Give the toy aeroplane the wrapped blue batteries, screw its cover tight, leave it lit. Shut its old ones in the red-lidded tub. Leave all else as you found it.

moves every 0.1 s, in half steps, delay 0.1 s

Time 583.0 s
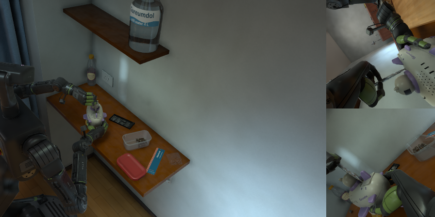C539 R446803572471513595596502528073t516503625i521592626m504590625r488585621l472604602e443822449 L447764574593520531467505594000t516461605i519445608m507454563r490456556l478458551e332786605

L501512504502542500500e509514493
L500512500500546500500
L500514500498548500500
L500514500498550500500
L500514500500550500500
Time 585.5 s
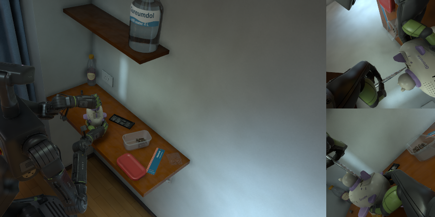C539 R446803572471512595596502529073t516503625i521592626m504590625r488585621l472604602e443822449 L446761576531518593405499532000t519464606i519448607m507454562r490457555l477457550e374801581

L498502500502478502500t504475485i508527470l501500500
L498502500500488500500t503480489i507526474m500500499r499499498l500499499
Lt502485493i506524478m500499498l500499498
Lt502489495i506522481
Lt501491496i505520483m499500500
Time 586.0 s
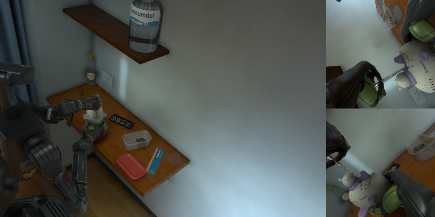C539 R446803572471512595596502529073t516503625i521592626m504590625r488585621l472604602e442822449 L446762576511519598401499511000t518462606i519446608m507454561r490456554l478457550e381800574

L498498500t502489496i505519484r500500501l500500501
L496502503t501487495m500501502
L495510507493500497500
L493516507491510493500
L495512505493532493500t502485493i505518483l501501501
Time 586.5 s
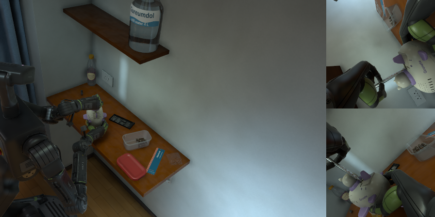C539 R446803572471512595596502529073t516503625i521592626m504590625r488585621l472604602e442822449 L445763576511520597401500512000t518466607i519448607m507455562r490456555l477457550e380801574

L496510503497550496500t504481490i506520480e423518552
L496510503499558496500t505477488i507523477e403506569
L497512505499562496500t505475485i507524474
L498512502500562498500t506472483i508526471
L500512500500562500500t506471480i508528467
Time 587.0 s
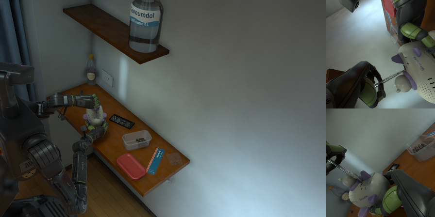C539 R446803572471512595596502528073t516503625i521592626m504590625r488585621l472604602e443821449 L446764576552520583415506552000t517464606i519448608m507455562r490456555l478458551e361803587

L500512500500562500500t507471481
L498512502500558500500t507472482i509529467
L498512502500554502500t507474483
L500510502500550502500e428402557
L501510506498532500500e450416542
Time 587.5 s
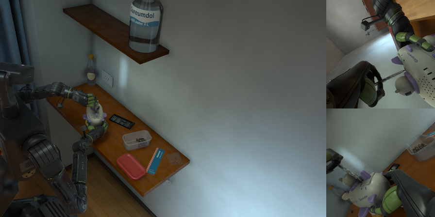C539 R446803572471513595596502528073t516503625i521592626m504590625r488585621l472604602e443821449 L447764574587518545454504589000t516461606i519445608m507455562r490456555l478458551e335790603

L501508510
hold
hold
L502510498500514502500
L502510498500528502500e489472510
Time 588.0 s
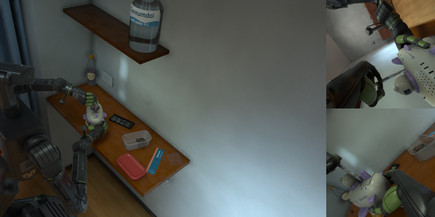C539 R446803572471513595596502528073t516503625i521592626m504590625r488585621l472604602e443822449 L447765574593519532467505594000t516461606i519445608m507455562r490456555l478458551e329779608

L500512500500532500500e500500498
L500512500500538500500
L500512500500546500500
L500512498498548500500
L500512500498548500500
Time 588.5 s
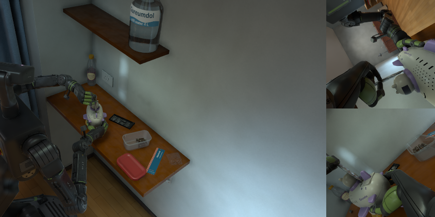C539 R446803572472513595596502528073t516503625i521592626m504590625r488585621l472604602e443822449 L447765573598519502497504600000t516461606i519445608m507455562r490456555l478458551e331779608

L500512500498550500500
L500510500498546500500
L500498500500528500500
L500486500502506500500e507488505
L497486494505470493500e458498504
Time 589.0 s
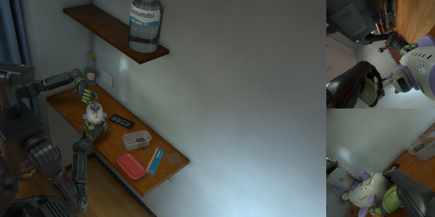C539 R446803572471512595596502529073t516503625i521592626m504590625r488585621l472604602e443822449 L447765572592519466534505594000t516461606i519445608m507455562r490456555l478458551e344783606

L493492491510438488500t506476485i509529468e419514498
L488494490512428486500t506480488i508528472
L493492491506444489500t506479487i508528471
L499494494503460495500t506476484i509529468
L501498494502468498500t505476485i509529469e489482506
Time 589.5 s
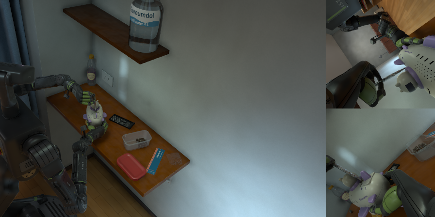C539 R446803572472513595596502528073t516503625i521592626m504590625r488585621l472604602e443822449 L445763573599511510490497600000t518462606i519446607m507455562r490456555l478458551e329781607

L501498492502470498500t504480489i508527473l500500499
L503498493500470500500t503484492i507525477m500500499r500500499l500499499
L503496495500468500500t503489496i506522481
L503498495502464500500t502492498i505520484
L505500495502450500500t502488496i505520483l501500500e577580450
